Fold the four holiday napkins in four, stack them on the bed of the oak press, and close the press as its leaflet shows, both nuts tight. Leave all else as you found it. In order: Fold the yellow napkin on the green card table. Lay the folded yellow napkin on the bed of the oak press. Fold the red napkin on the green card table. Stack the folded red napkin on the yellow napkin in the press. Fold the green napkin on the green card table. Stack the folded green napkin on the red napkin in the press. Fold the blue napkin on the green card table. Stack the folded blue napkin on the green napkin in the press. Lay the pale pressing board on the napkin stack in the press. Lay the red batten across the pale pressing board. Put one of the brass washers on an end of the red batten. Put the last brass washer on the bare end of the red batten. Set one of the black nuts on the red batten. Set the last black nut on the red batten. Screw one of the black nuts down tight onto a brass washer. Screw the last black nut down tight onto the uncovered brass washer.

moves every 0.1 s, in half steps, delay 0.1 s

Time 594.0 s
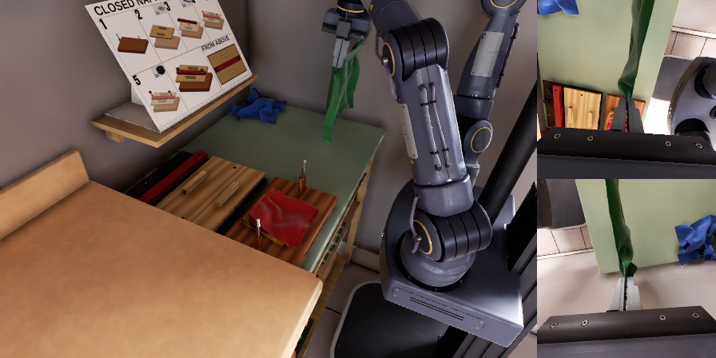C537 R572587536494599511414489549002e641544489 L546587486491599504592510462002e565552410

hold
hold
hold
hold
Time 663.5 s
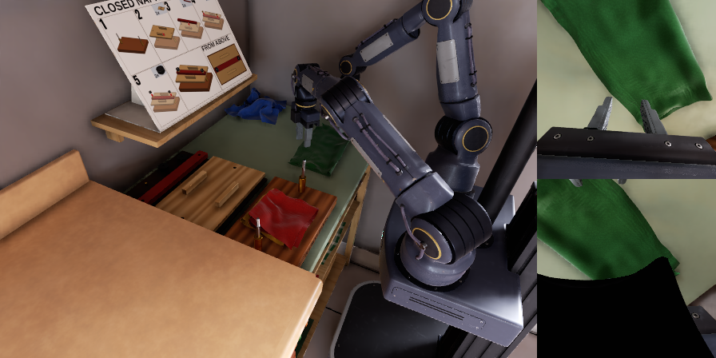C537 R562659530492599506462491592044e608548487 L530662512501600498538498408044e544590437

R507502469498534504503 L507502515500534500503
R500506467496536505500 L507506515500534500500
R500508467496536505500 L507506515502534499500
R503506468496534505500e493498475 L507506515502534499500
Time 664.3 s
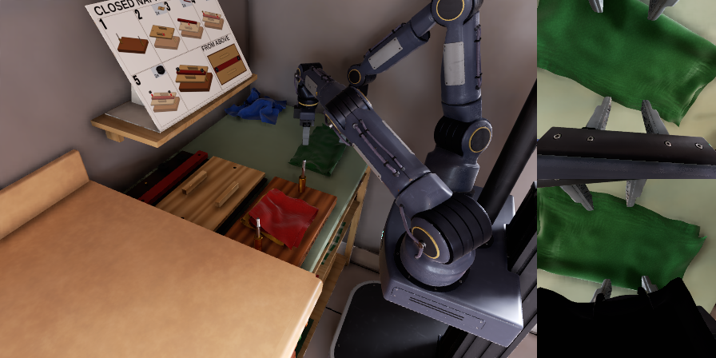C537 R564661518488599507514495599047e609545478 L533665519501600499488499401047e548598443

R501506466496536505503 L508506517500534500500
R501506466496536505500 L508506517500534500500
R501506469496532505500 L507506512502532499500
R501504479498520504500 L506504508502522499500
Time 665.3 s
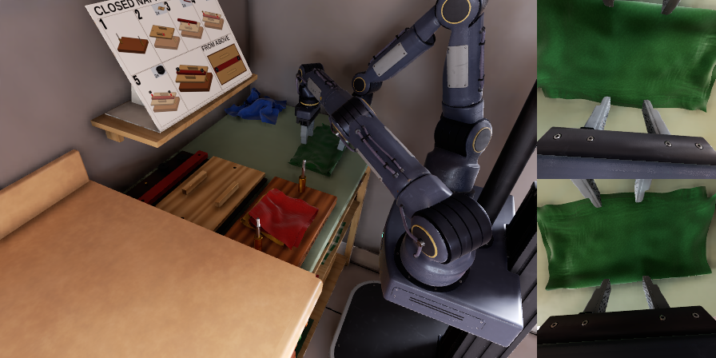C537 R564664510484598508545500589050e609545471 L535667524502600499458500409050e554607449

R498516497 L499504498
R496534498499498498500 L496512498501500502500
R497530500 L498514497
R500516500500500500500 L500512497
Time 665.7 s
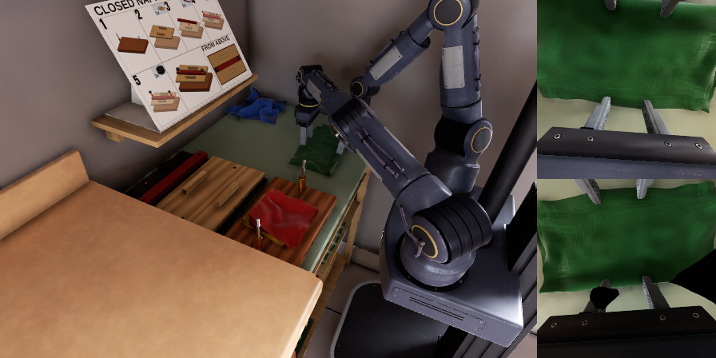C537 R564668510485599507544500590050e605546473 L534669524501600499458500409050e554608449

R500508497 L503508498
R502510496 L502508496
R500510497 L500510497
R502508499 L500510497
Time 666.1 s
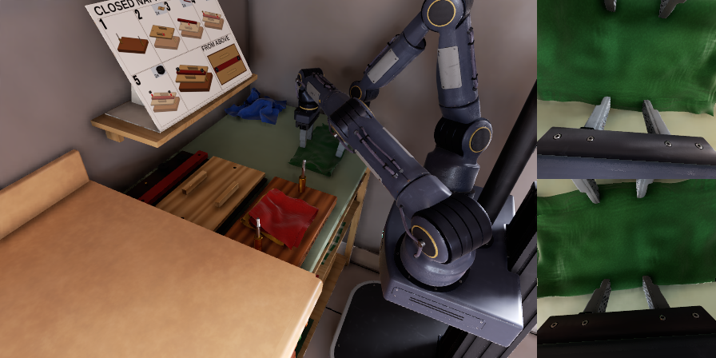C537 R564671510485599507544500590050e603547475 L534671524501600499458500409050e553608449

hold
hold
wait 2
R500502497500500500492 L502502499500500500492
hold
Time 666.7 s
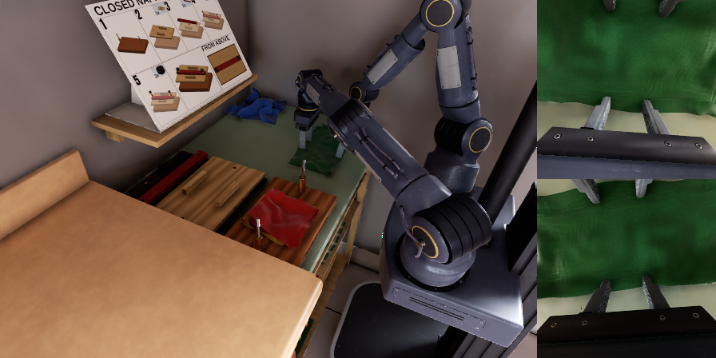C537 R564671510485599507544500590050e602547475 L534672524501600500458500409050e553608449

hold
hold
hold
R502502499 L502502496
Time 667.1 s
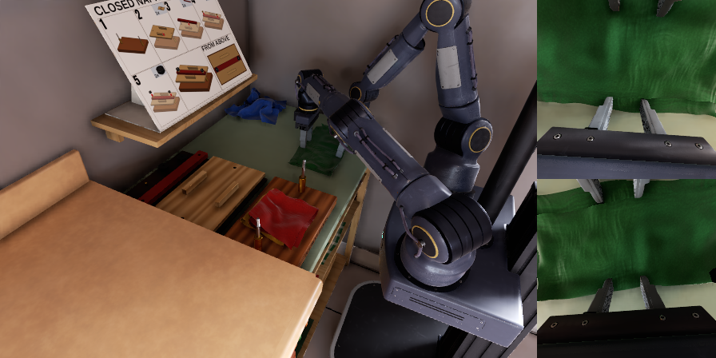C537 R563671510485599507544500590042e602547475 L534672524501600500458500409043e553609449

R502502499502500499494 L502502496500500500494
hold
hold
hold
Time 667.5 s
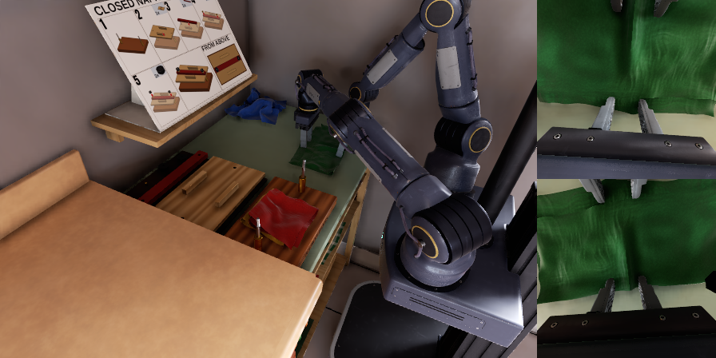C537 R563671510485599507544500590037e602547475 L534672524501600500458500409037e553608448

R502502499500500500494 L500502497500500500494
hold
hold
hold
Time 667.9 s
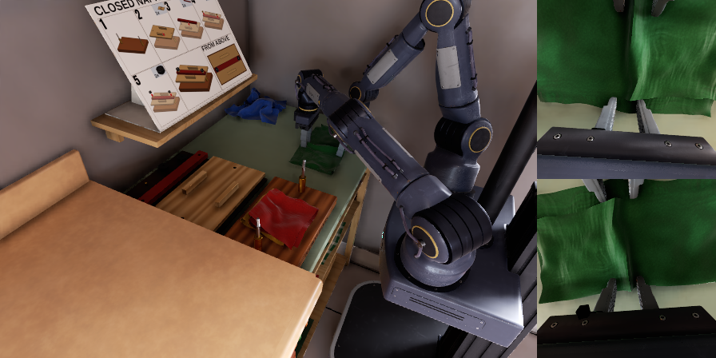C537 R563671510485599507544500590031e602547476 L534672524501600500458500409031e553608448

R502502499503500500493 L500502497500500500493
hold
hold
R502502499500500500500
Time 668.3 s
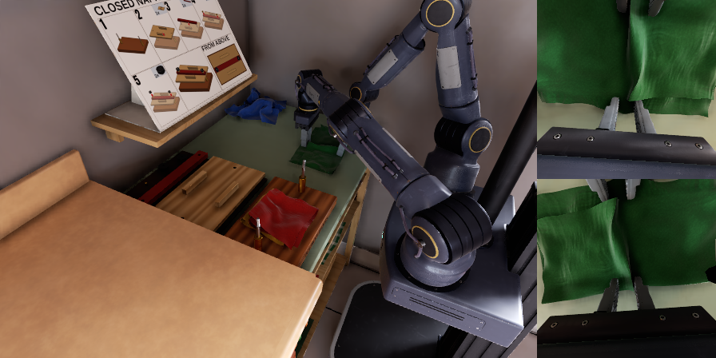C537 R563671510485599508544500590024e602547475 L534672524501600500458500409024e553608448

R502502499500500500494 L502502499500500500494
hold
hold
hold
R502502499502500499493 L502502496500500500493
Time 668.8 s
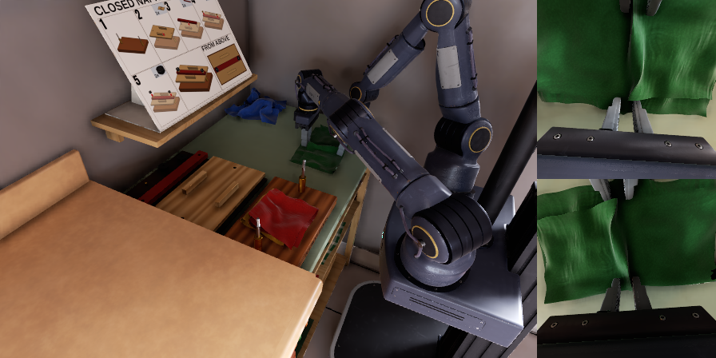C537 R563671510484599507544500590018e602547476 L534672524501600500458500409018e553608449

hold
L500502497
R502502499500500500500
R502502499500500500495 L502502499500500500496
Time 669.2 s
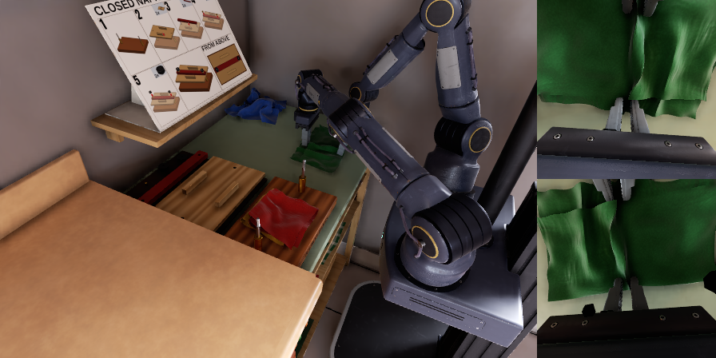C537 R563671510485599508544500590012e602547475 L534672524501600500458500409012e552608448

hold
hold
L500502497
L500502497500500500495
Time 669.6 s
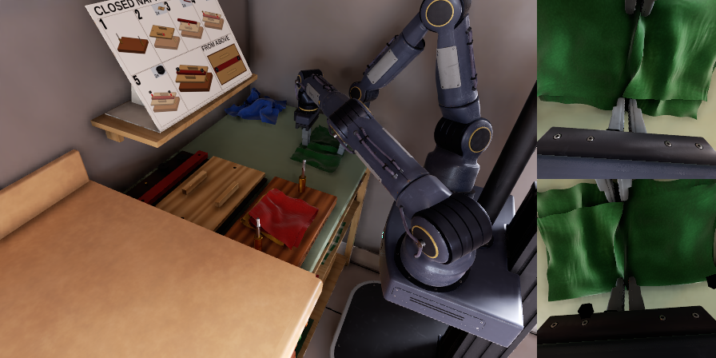C537 R563671510485599507544500590006e602547475 L534672524501600500458500409006e553608448

hold
hold
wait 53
R502488493 L501488494500502500500
R503474490500498500500 L503472490
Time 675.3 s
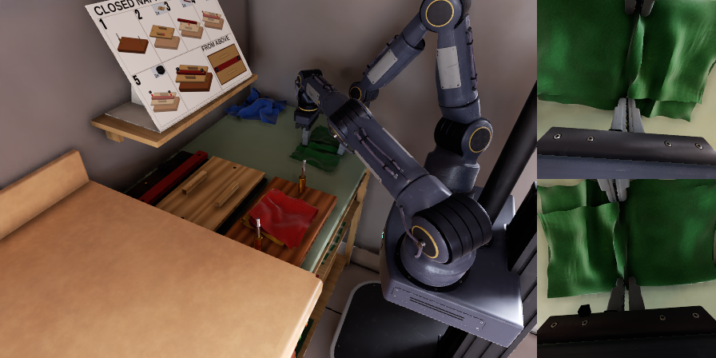C537 R563671510485599507544500590006e602547475 L534672524502600500458500409002e553608448

R501464489500498500495 L503460490
R503462490500498500500 L504460489
R504454489501496502500e536484472 L505452484500496500500
R509442488501492502500 L506442478500492500500
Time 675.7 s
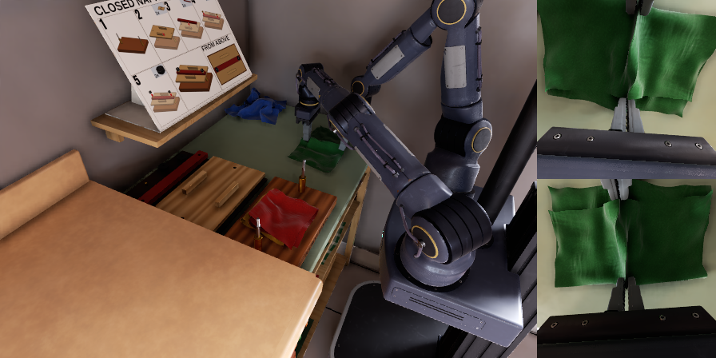C537 R564665509485599507543500590005e608545472 L535665523502600500457500410002e552603447

R511436484501490502500 L506434475500490500500
R510436487501490502500 L508436474500490500500
R510438487502490503500 L507436477500490500500
R512436486502490503500 L508436474500490500500
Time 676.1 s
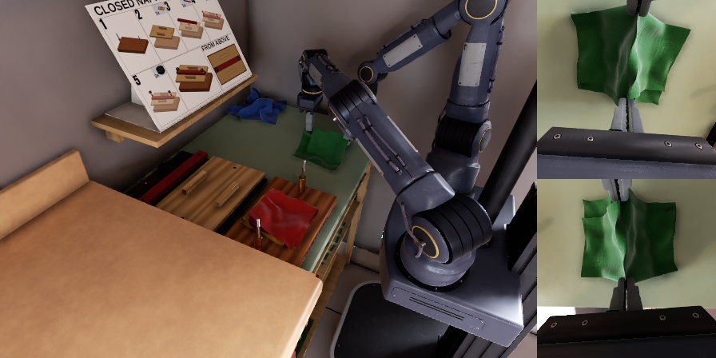C537 R565653506483598507537500593002e621541467 L536653519501600500463500407002e550592442

R515440481503488500500 L511442469500488500500e487460467
R517448477502486499500e554500478 L513448462502486499500e484454459
R519452473503484500500e550502474 L514452456500484497500e487452457
R520452474501484502500e548504468 L517452457500484497500
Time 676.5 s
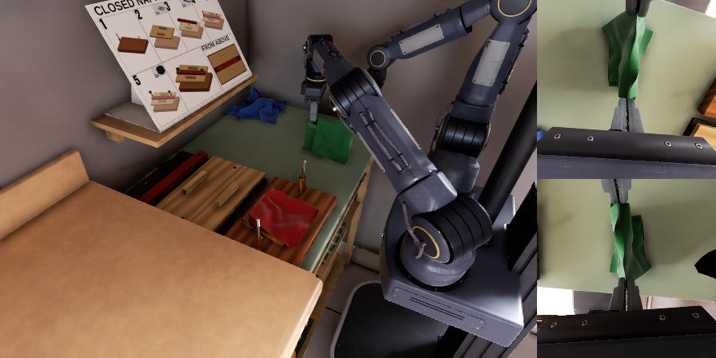C537 R568640503481598506529499596002e635540464 L538641513502600500471501404002e548583434

R520452474501484502500e541504461 L517452457500484500500
R520452474501484502500e531508448 L517450457500484500500
R520452474503484500500e522510440 L518450458500484497500
R519454475502486499500e516512442 L517456459500486497500
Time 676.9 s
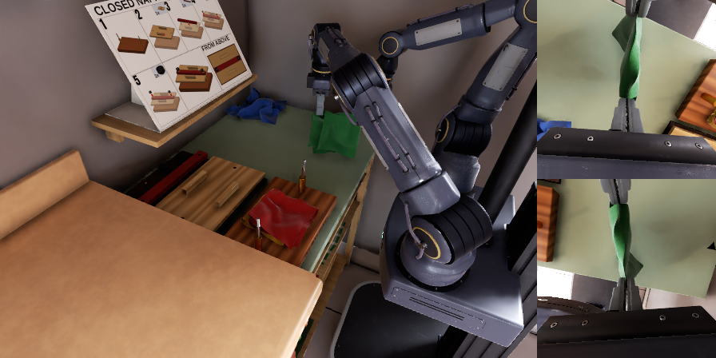C537 R572631498479598505518499598002e644541455 L541631504502600501483501402002e547572425

R512470483500490500500e507508464 L510472474
L504488489500496500500
hold
hold
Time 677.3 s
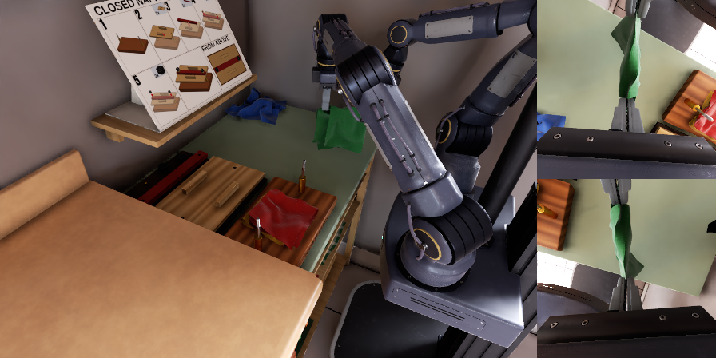C537 R575624495478598504511498599002e647543447 L543624499503600501489502401002e547568420

hold
hold
hold
hold
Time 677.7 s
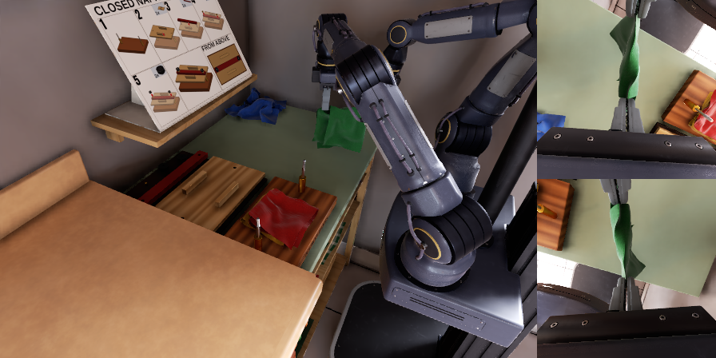C537 R575625495479598504511499599002e647543447 L543624499503600501490502401002e547567420

hold
hold
hold
hold
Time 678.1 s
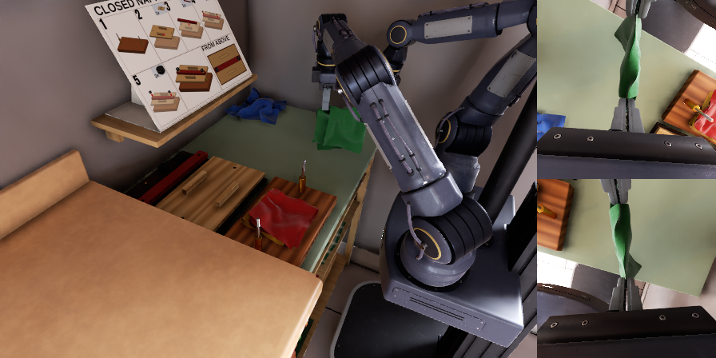C537 R575625495479598504511499599002e647543447 L543624499503600501490502401002e547568420

hold
hold
hold
hold
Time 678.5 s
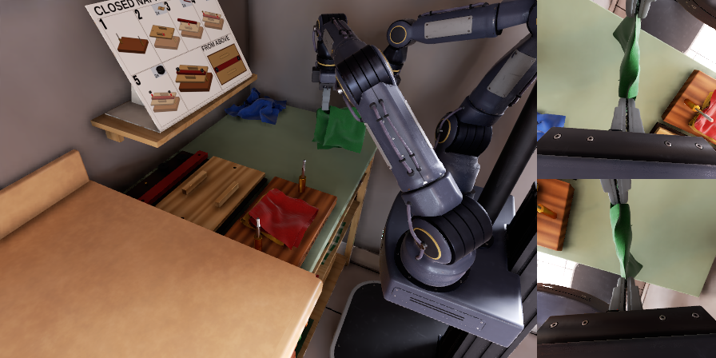C537 R575625495479598504511499599002e647543447 L543624499503600501490502401002e547568420

hold
hold
hold
hold
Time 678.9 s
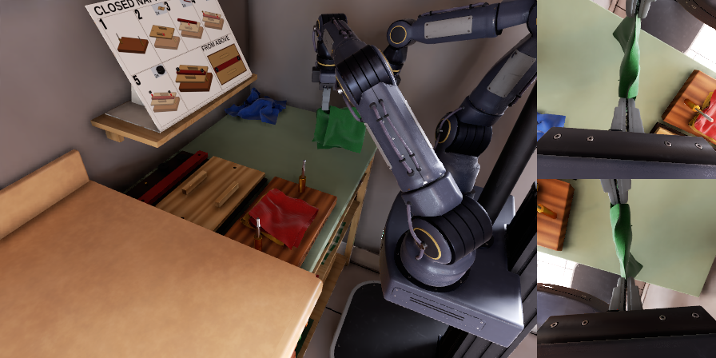C537 R575625495479598504511499599002e647543447 L543624499503600501490502401002e547568420

hold
hold
hold
hold
R497496480500486497500e498500494 L497498464500486500500
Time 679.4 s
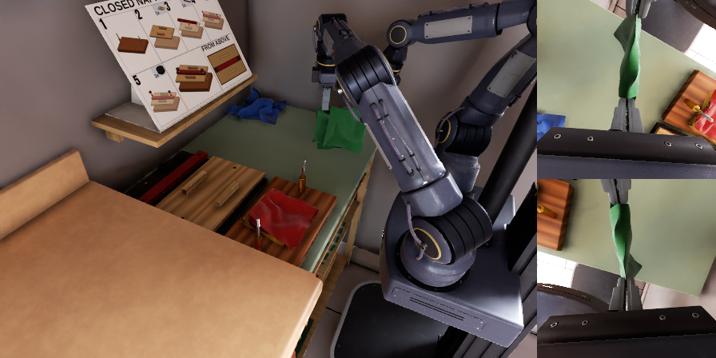C537 R575625495479598504511499599002e647543447 L543624499503600501490502401002e547568420

R492496461500472497500e497502487 L496496430500472497500
R488494449500466497500e497504482 L494494411500466497500
R489496450500466497500e495502486 L496496412499466496500
R490496455498466497500 L495496415499466496500
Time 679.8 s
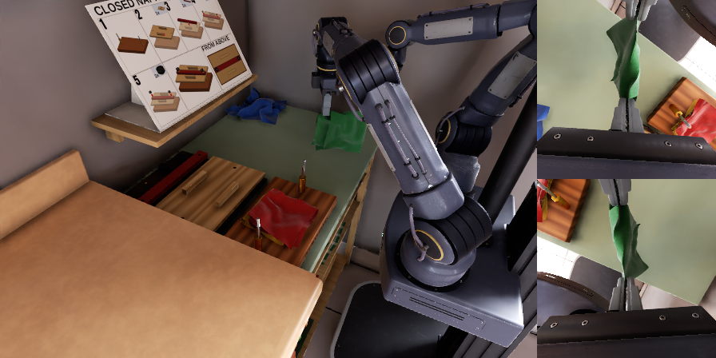C537 R573624489480598501495498600002e646544445 L542624487504600502506502400002e545561408

R492496453498466497500 L495494415499466496500
R490496452500466497500 L495496418498468497500
R489496450500466497500 L497496414498466497500
R490498442496466495500 L503498409496466495500
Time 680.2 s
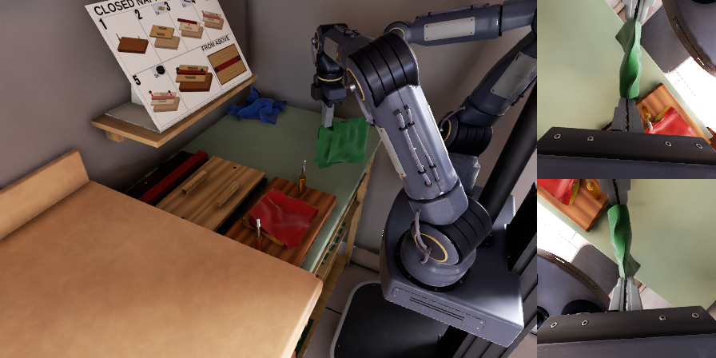C537 R571623479483598496470499595002e647543446 L541624470506600503530501405002e547554391

R491502433495466496500 L508500403496466495500
R491502429495466496500 L512502397495466494500
R491502426496466495500 L513502396495466494500
R492502428495466494500 L514502398495466494500
